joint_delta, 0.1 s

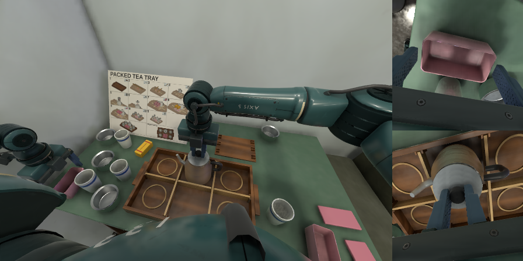R joints 92 1 -95 88 -87 85 86, 396 81 143, 0 -1 -100, 1 -100 1, 21. L joints 51 109 -82 114 90 -59 -76, 243 522 55, 0 0 -100, 99 14 0, 109. Torso joints 370. Base. Camera 110 20 522, 71 17 -69, 24 -97 0

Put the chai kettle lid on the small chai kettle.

R498500499500498498500495 L494493492495494513504500 B500500500
